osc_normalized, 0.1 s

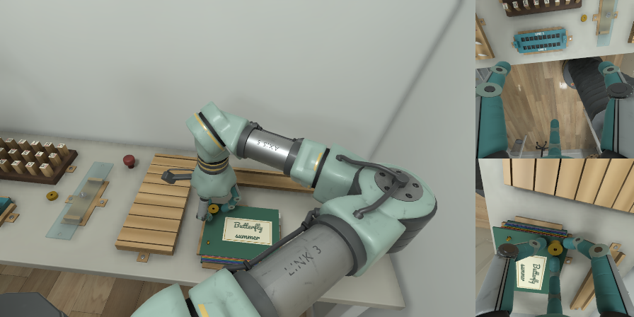R 358 -405 68, 0 0 -100, 73 -68 0, 33, tips 0 -24 147, 21 12 147, -21 12 146. L 483 165 328, 0 0 -100, 0 -100 0, 142, tips 0 82 147, 71 -41 147, -71 -41 147. Base. Camera 13 -316 595, 65 -26 -71, -32 -94 5

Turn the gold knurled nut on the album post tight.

[0.000, 0.000, 0.000, 0.001, 0.001, 0.012, 0.54, 0.000, 0.000, 0.000, 0.000, 0.000, 0.000, 0.000, 0.000, 0.000, 0.000, 0.000, 0.000, 0.000, 0.000, 0.000, -1.00, 0.000, 0.000, 0.000, 0.000, 0.000, 0.000, 0.000, 0.000, 0.000, 0.000, 0.000, 0.000]
